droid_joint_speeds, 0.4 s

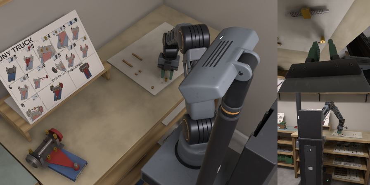R joints 42 35 102 6 54 19, 390 -276 52, -8 18 -98, -91 -42 0, 28. Torso joints 505. Base. Camera -185 659 1186, 41 -51 -76, -78 -63 0

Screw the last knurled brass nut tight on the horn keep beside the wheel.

[-0.01, 0.09, -0.02, 0.01, -0.08, 0.00, 0.70, 0.000, 0.000, 0.000, 0.000]
